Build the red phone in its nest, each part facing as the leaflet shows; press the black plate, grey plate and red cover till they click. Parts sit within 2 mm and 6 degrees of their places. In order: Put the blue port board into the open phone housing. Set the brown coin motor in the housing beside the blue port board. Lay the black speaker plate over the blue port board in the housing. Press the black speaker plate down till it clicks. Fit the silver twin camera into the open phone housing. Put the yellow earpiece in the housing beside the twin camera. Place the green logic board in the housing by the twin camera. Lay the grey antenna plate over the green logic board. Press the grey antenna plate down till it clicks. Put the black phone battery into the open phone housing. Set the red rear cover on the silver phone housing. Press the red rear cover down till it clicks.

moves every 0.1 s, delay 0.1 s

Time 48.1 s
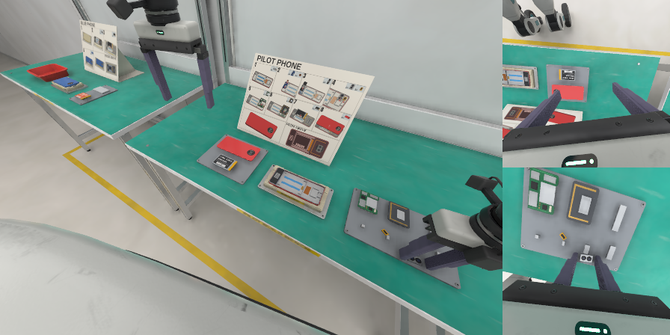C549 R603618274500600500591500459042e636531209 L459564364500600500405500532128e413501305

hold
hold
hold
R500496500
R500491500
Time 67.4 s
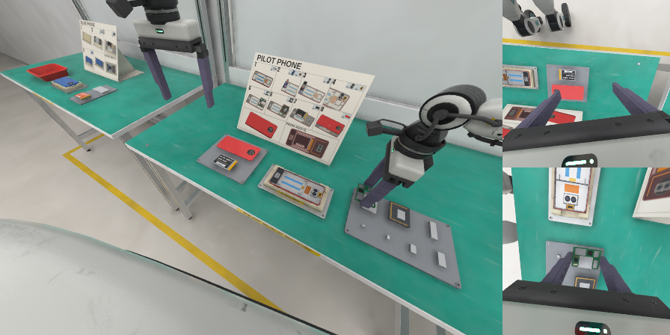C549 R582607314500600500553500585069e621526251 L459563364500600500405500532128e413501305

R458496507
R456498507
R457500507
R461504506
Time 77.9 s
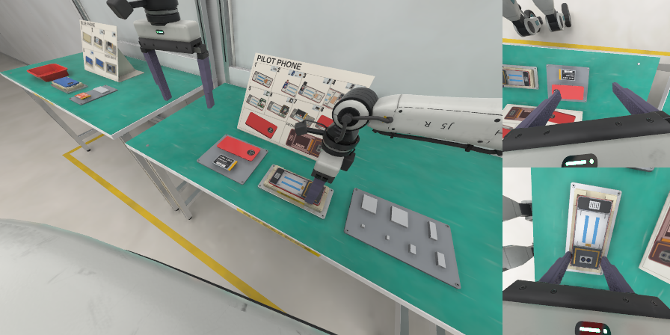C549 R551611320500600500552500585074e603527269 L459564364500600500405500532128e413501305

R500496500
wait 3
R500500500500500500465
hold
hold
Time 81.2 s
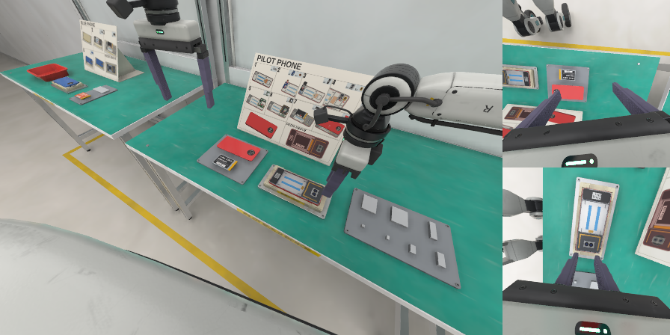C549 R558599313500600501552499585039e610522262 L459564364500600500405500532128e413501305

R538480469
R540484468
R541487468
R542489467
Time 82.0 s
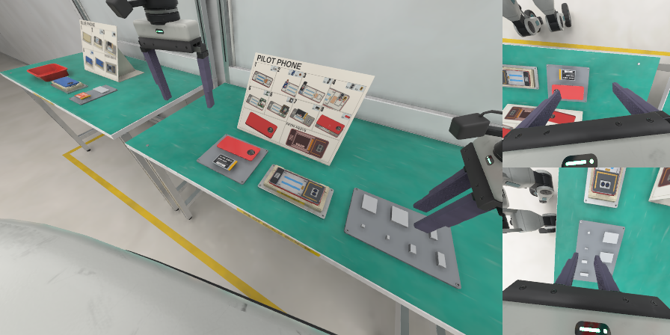C549 R596586283500600501552500585039e634524218 L459564364500600500405500532128e413501305

R538497470
R534499474
R526500480
R517500486
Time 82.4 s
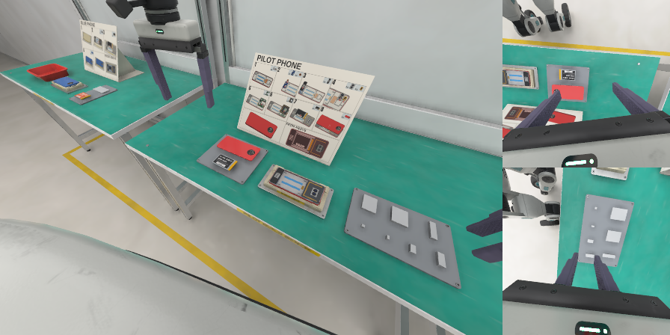C549 R610586271499600501552500585039e635530201 L459564364500600500405500532128e413501305

R509500493
hold
hold
hold
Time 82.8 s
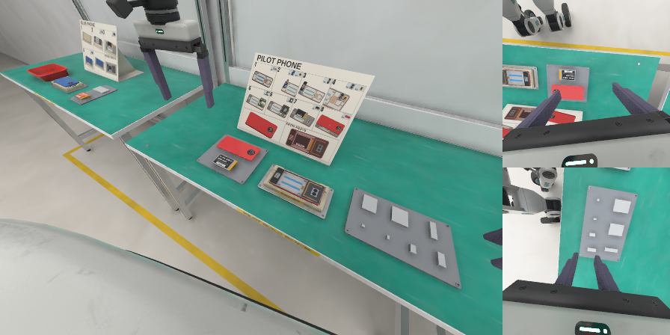C549 R613586270500600500552500585039e635531199 L459564364500600500405500532128e413501305

hold
L497499500500499500500
L493498499500497500500
L489496498500495499500
L485494497500494499500
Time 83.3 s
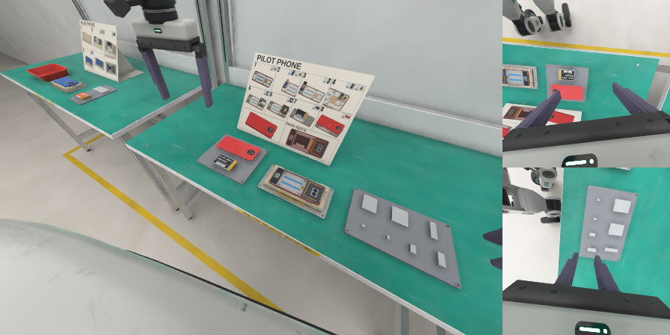C549 R613586270500600500552500585039e635531199 L458563363500600500404500530128e412501304

L481493496500492499500
L477493494500489498500e484496487
L474493492500488498500e481496484
L472493490499487497500e478499482
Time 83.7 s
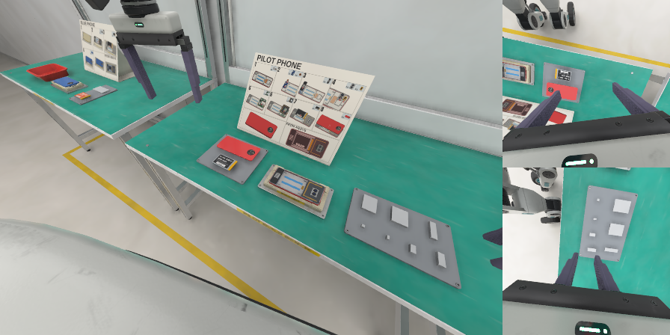C549 R613586270500600500552500585039e635531199 L450560362502600500402502517128e406500300

L471494487498485496500e477502481
L471496485498484495500e475505479
L473499482497484494500e474508477
L475501480496483492500e473511477
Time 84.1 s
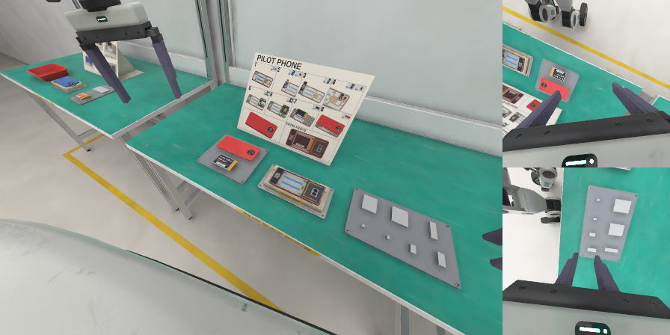C549 R613586270500600500552500585039e635531199 L436558355510599500401510492128e392502289

L478504478495483491500e473515477
L483508477494483490500e474521478
L488511477493484490500e477524479
L491514478492485490500e479527481
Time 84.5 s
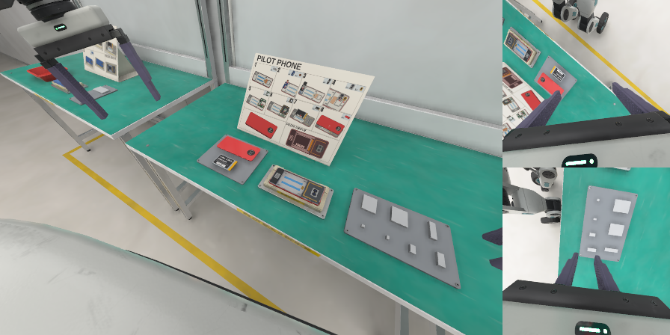C549 R613586270500600500552500585039e635531199 L428560347523597498408521468128e383509281

L495517480491485489500e481531484
L498521483491485490500e485533489
L500524488490486492500e489535492
L503527492490487493500e493537498
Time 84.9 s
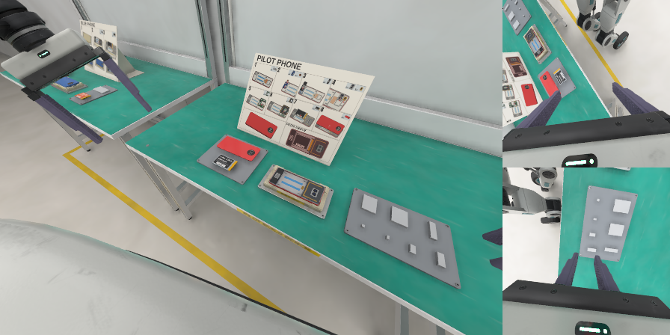C549 R613586270500600500552500585039e635531199 L425567338540591493422530445128e374523274

L505531496490487495500e495536501
L509532500490488497500e500535506
L514532502490490499500e504534511
L519533504490492500500e508531515
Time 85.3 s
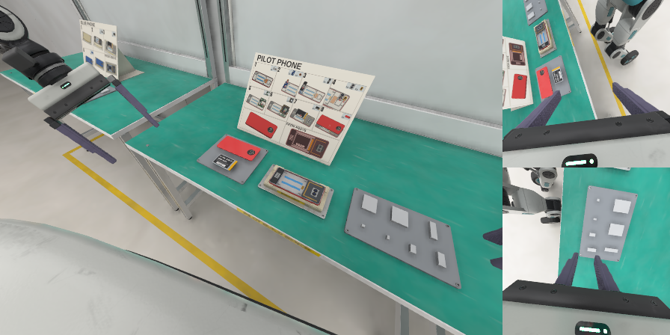C549 R613586270500600500552500585039e635531199 L428582336550586488439524424128e373543276

L525529506492494501500e512530519
L530526507492495503500e516525524
L534523507493496504500e518520525
L536518507495498505500e520515526
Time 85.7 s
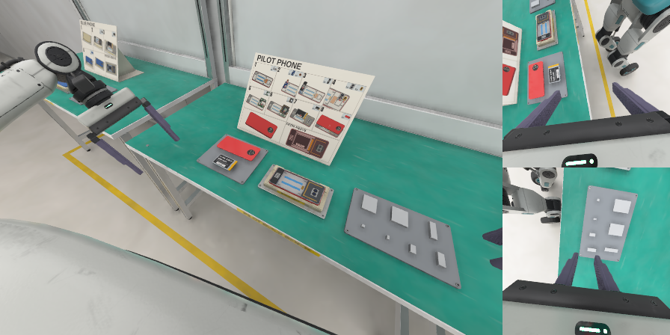C549 R613586270500600500552500585039e635531199 L438593339549585481445513417128e378552283

L536514507497499507500e522510527
L536510508498500508500e524505528
L535507508500500509500e524501527
L532504508501500509500e524498525
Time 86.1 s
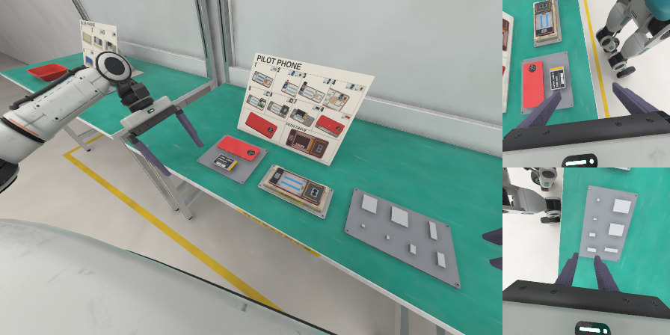C549 R613586270500600500552500585039e635531199 L456601342539589476446501416128e391557298

L529501508503500510500e524493524
L526499509504500510500e523488522
L524498509505500510500e523488520
L520496509506500510500e521486517
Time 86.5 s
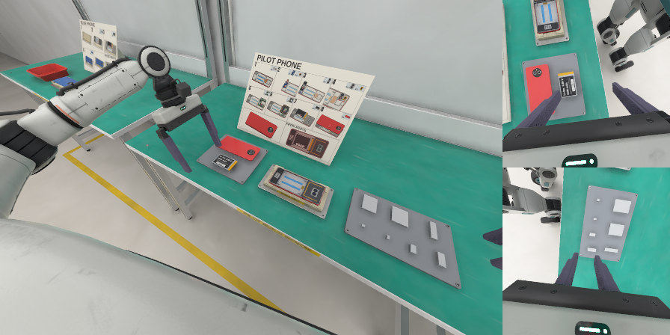C549 R613586270500600500552500585039e635531199 L468601345526594480446497416128e399554306

L517494508506500509500e520486515
L514493509506499509500e518487512
L512494509507499508500e516487510
L510494508507500507500e513485508
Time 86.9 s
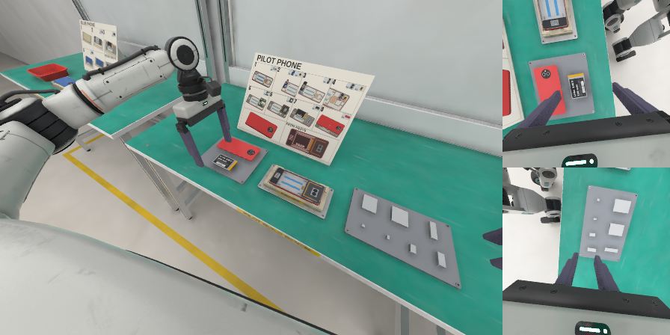C549 R613586270500600500552500585039e635531199 L475599349512599488447496415128e409548313

L507494507506500506500e512487507
L506494506504499504500e510491505
L504495505503499503500e506492503
L503497503503499502500
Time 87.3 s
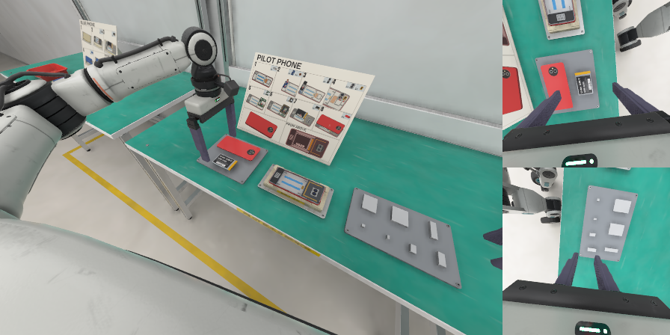C549 R613586270500600500552500585039e635532199 L479596353502600498448499414128e415542317

L501498501502500502500
hold
L500500500500500500500
R500500500
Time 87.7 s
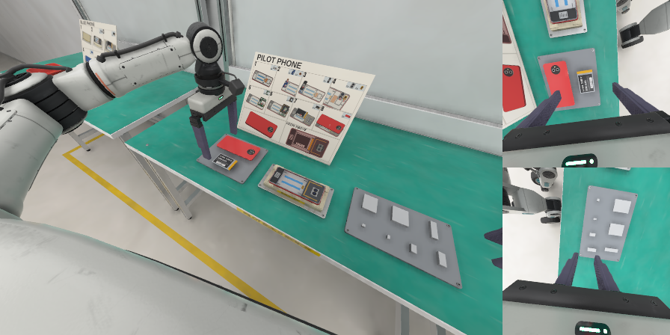C549 R613585270500600500552500585039e635531199 L480594353500600500449500414128e415541317

hold
L500501500500500500460
L500507500500500500460
L500515500500500500460
L500524500
L500529500500500500460
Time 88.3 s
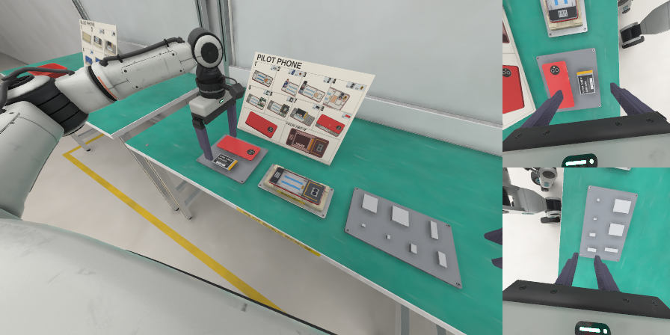C549 R613585270500600500552500585039e635531199 L480598353500600500449500414107e415542317

L500527500
L500521500500501499500
L500514500
L500508500500500500500
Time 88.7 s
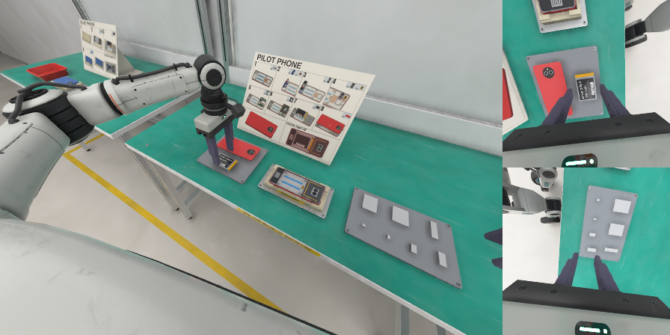C549 R613585270500600500552500585039e635531199 L480609353500600500448500415067e415547316

hold
hold
hold
L500503500
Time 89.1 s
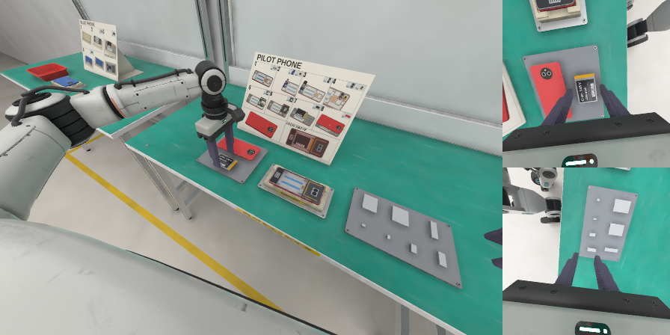C549 R613585270500600500552500585039e635531199 L480611353500600500448500415067e415548316

L500507501
L500508501
L500507500
L500505499
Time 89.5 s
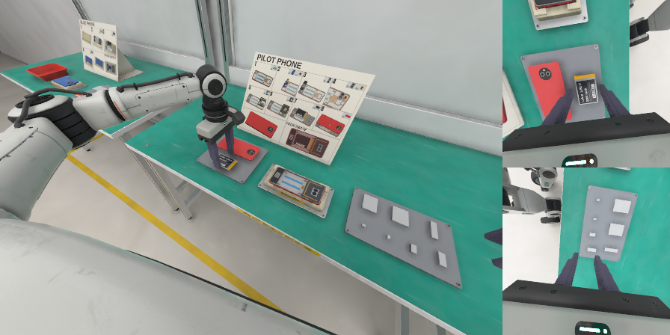C549 R613585270500600500552500585039e635531199 L480614353500600500448500415067e415549316

L500503500
L500501500
hold
L500500500500500500482
hold
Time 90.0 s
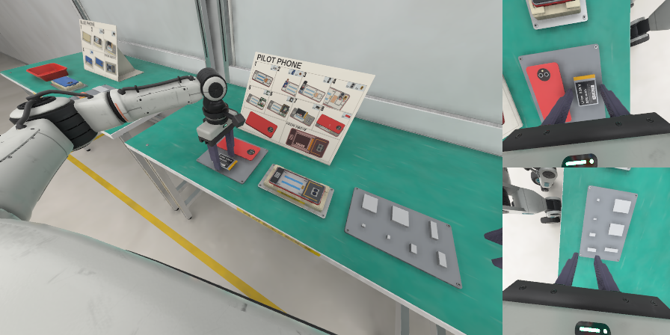C549 R613585270500600500552500585039e635531199 L480615353500600500448500415067e415550316

hold
hold
L500499500
L500496500
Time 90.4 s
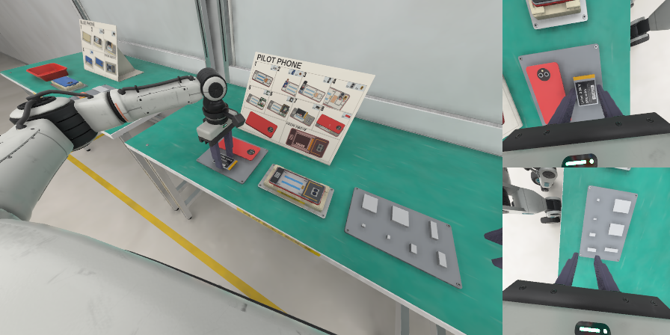C549 R613585270500600500552500585039e635531199 L480615353500600500448500415051e415550316

L500492500
L500488500
L500486500e500491501
L500491500
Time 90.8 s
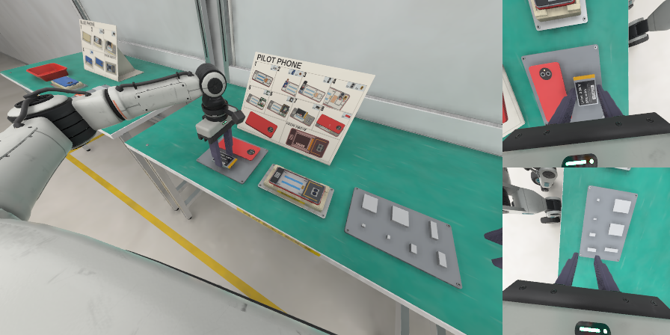C549 R613585270500600500552500585039e635531199 L480612353500600500448500415051e415548316

L500497500
hold
hold
L507496497
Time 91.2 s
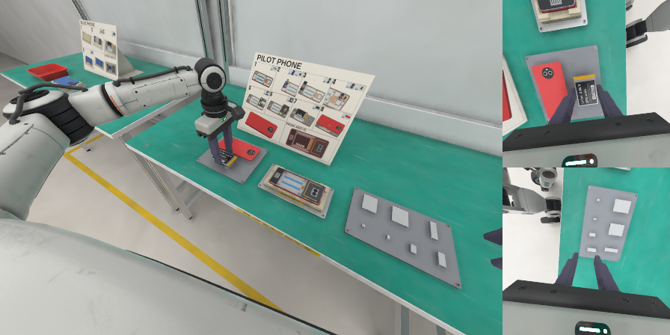C549 R613586270500600500552500585039e635531199 L480610353500600500448500415051e415547316

L515493493
L525492489
L533492485
L541492482
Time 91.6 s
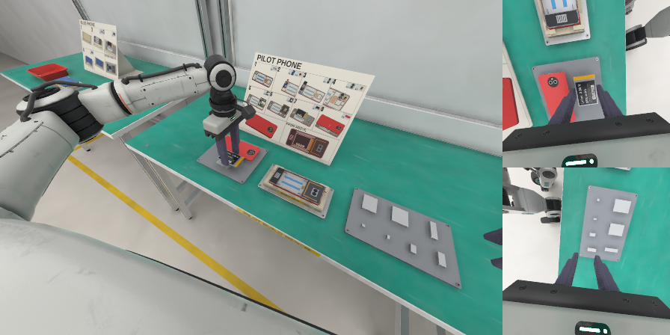C549 R613585270500600500552500585039e635531199 L488607350500600500448500415051e419547318

L546494480
L547496480e539495508
L547498480
L547499479
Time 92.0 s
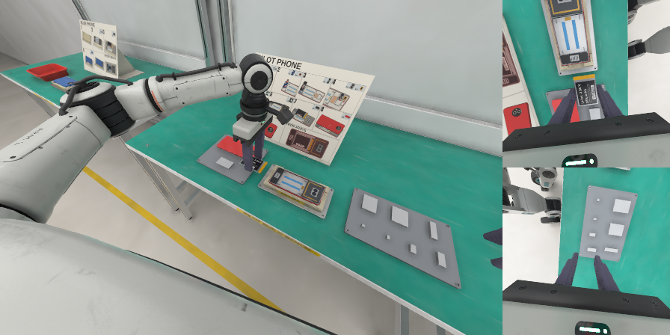C549 R613586270500600500552500585039e635531199 L508605341500600500448500415051e434546322

L547501479
L543503481
L537506484
L529507488
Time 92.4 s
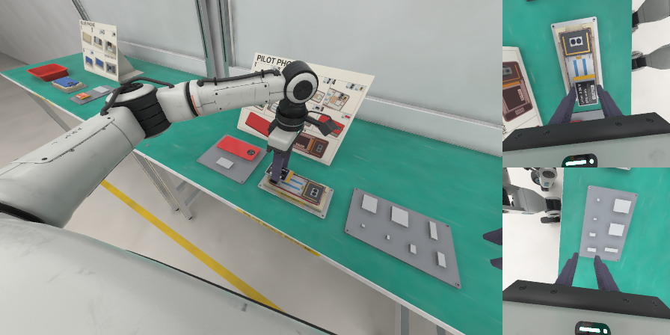C549 R613586270500600500552500585039e635531199 L529606331500600500448499414051e456547321

L521507491
L512507494
L507506497
L503503499
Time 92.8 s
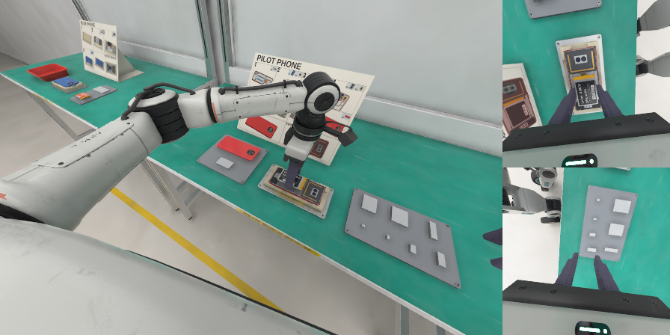C549 R613586270500600500552500585039e635531199 L536609328500600500448500414051e462548320

hold
hold
L500503501501501500500
L501506501
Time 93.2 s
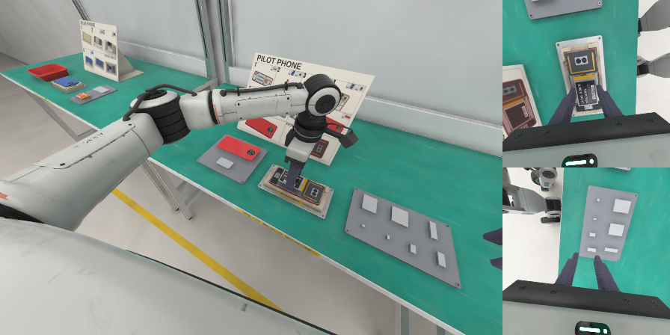C549 R613586270500600500552500585039e635531199 L536610328500600500448500415051e462549320

L501505500500500500500
L500503500
L499503500
L499502500500500500507
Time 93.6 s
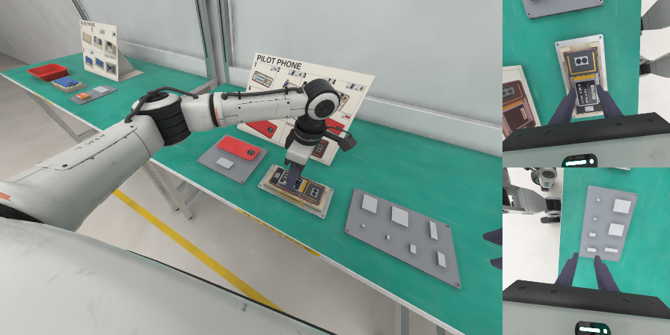C549 R613586270500600500552500585039e635531199 L536612328500600500448500415051e462549320

L500501500
hold
hold
hold
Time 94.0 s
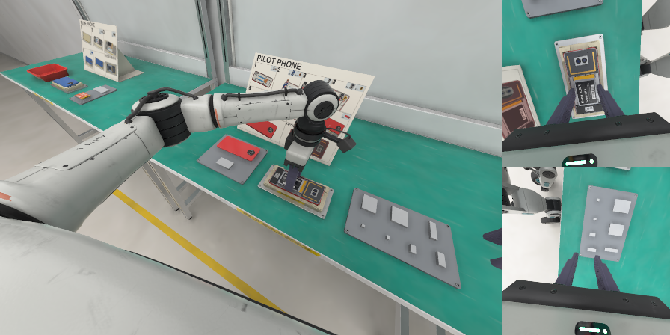C549 R613586270500600500552500585039e635531199 L536612328500600500448500415058e462550320

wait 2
L500498500
L500495500
L500492500e500492501
L500491500
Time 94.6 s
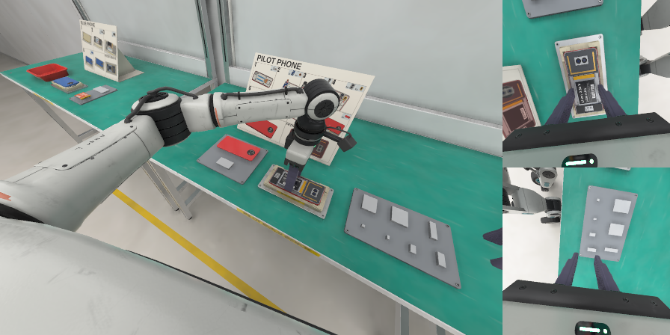C549 R613586270500600500552500585039e635531199 L536611328500600500448500415058e462548320

L500494500
L500498500
hold
hold
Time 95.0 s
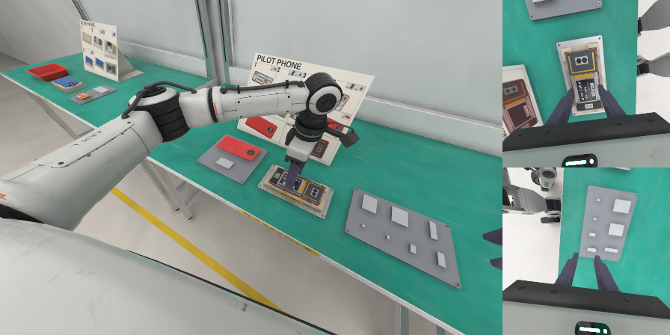C549 R613586270500600500552500585039e635531199 L536609328500600500448500415058e462547320

L494497506500500500533
L488493512
L480491520
L473491527
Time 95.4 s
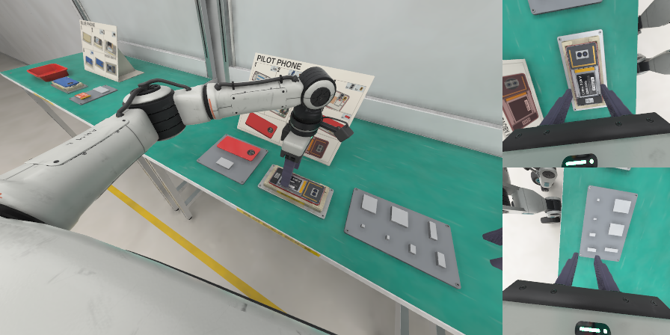C549 R613586270500600500552500585039e635531199 L531606333500600500448500415091e457546321

L466493533
L462495537
L461498539
L462500538500499500500e477494501
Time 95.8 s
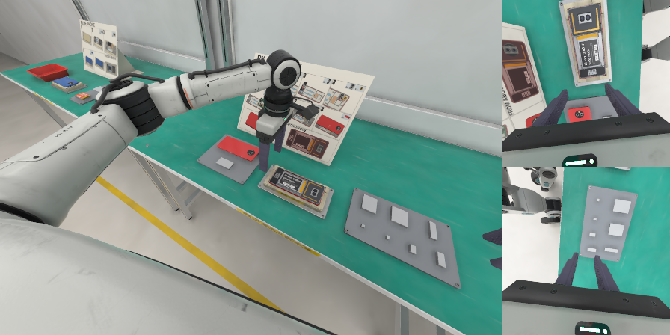C549 R613586270500600500552500585039e635531199 L518604347500600500448500415091e448545322

L462503538
L462504538
L465507534
L470510530
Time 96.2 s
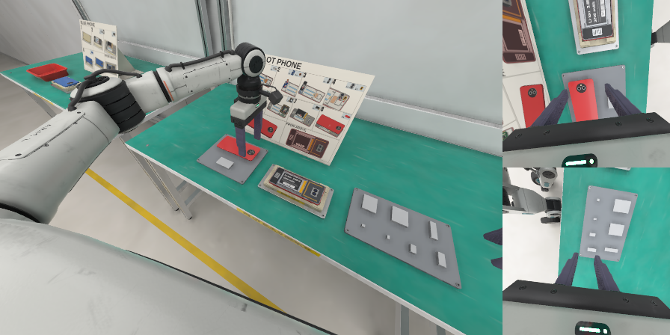C549 R613585270500600500552500585039e635531199 L501605364500600500448500414091e439544322

L478512523
L485512515
L491510509
L495507505
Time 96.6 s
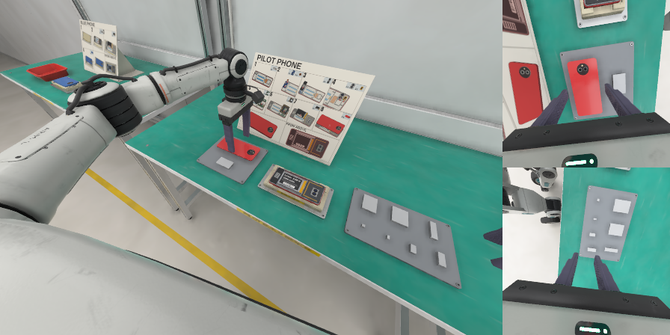C549 R613585270500600500552500585039e635531199 L492610373500600500448500414091e437546322

L498504502
hold
hold
hold
L500505499500499501500
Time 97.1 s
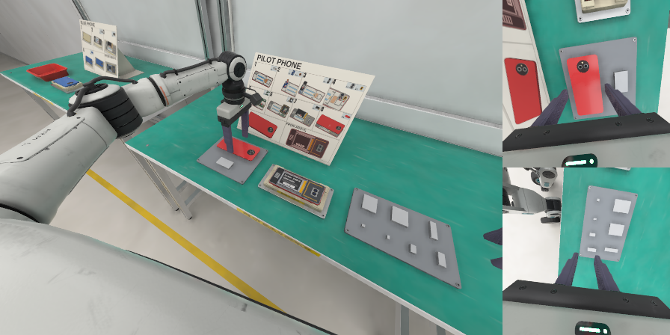C549 R613586270500600500552500585039e635531199 L491611374500600500448500414091e437547322

L500511499
L500511499
L500507500
L500504500
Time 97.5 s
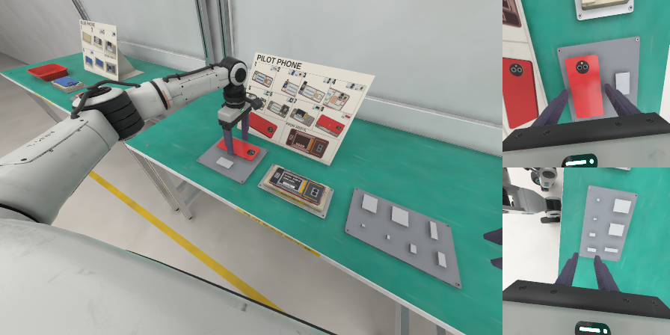C549 R613586270500600500552500585039e635531199 L491615373499600500449500414091e437548322

L500503500
hold
hold
L500500500499500500481
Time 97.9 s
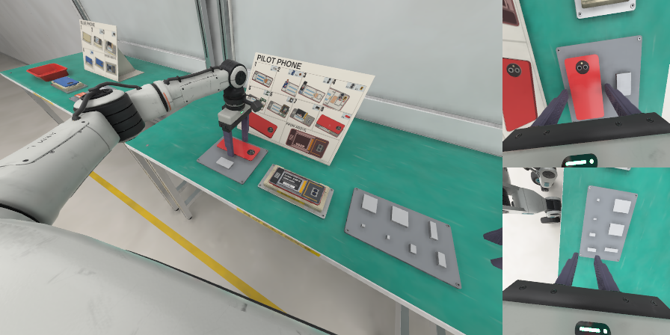C549 R613585270500600500552500585039e635531199 L491616373499600500449500414091e437549322

hold
hold
hold
L500499500
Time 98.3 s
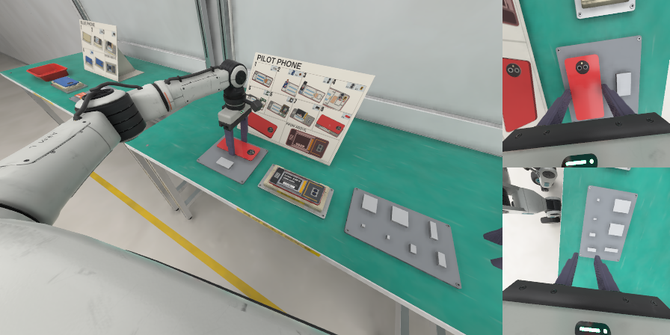C549 R613586270500600500552500585039e635531199 L491616373499600499449499414075e437549322

L500496500
L500492500
L500486500
L501482500
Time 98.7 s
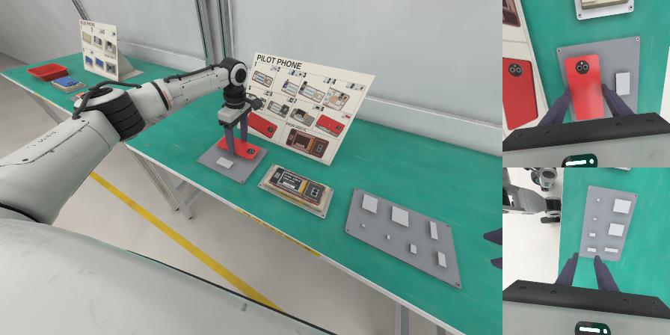C549 R613586270500600500552500585039e635531199 L491615373499600499449499414075e437548322

L500488500
hold
L500500500
hold
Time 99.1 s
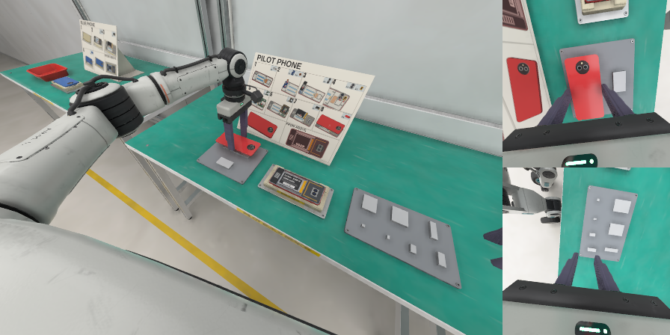C549 R613585270500600500552500585039e635531199 L491610373499600499449499414075e437546322

L501499499
L505497495e499495500
L511495490
L518494483
L525494477
